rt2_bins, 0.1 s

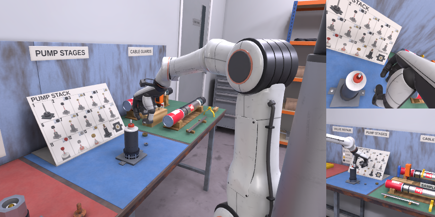R 632 -86 947, 4 7 -100, 100 -1 4, 14, tips 24 42 154, 24 92 156, 9 61 105, -14 57 93, -30 55 84. Camera -103 382 1281, 75 -60 -30, -62 -79 3

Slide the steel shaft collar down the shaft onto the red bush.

0 131 121 113 126 129 128 227 128 128 128 128 128 128 128 128 128 128 128 128 128 128 128
